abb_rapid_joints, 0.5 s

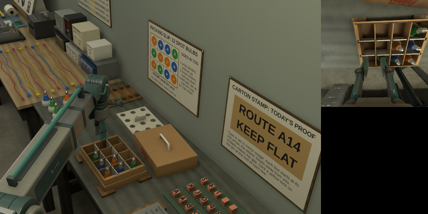R joints -4 96 75 74 0 -97 43, 653 39 957, 0 0 -100, -64 -77 0, 31. Torso joints 627. Base. Camera -489 -583 1868, 81 26 -52, 32 -95 2
MoveAbsJ [-3.7,96.5,75.0,73.6,-0.1,-96.6,43.3], vmax, fine, tool0;
g_MoveTo 31.3;
Set_torso [626.7];
Set_base [0.0,0.0,0.0];

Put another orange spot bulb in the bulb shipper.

MoveAbsJ [-13.5,95.4,118.9,117.5,0.1,-95.4,53.1], vmax, fine, tool0;
g_MoveTo 35.5;
